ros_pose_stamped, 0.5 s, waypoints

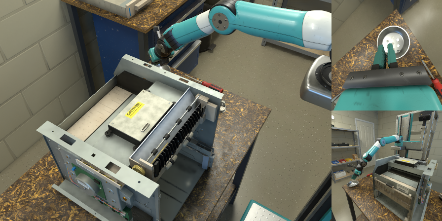R 905 -206 106, 51 -27 -82, -47 -88 0, 8. Camera 278 664 941, 38 -57 -73, -83 -55 0
pose: {position: {x: 0.9049, y: -0.2059, z: 0.1057}, orientation: {x: 0.924, y: -0.233, z: 0.294, w: 0.075}}
gripper: {position: 0.0085}

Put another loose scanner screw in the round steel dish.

pose: {position: {x: 0.9020, y: -0.2055, z: 0.0566}, orientation: {x: 0.926, y: -0.230, z: 0.290, w: 0.074}}
gripper: {position: 0.0002}
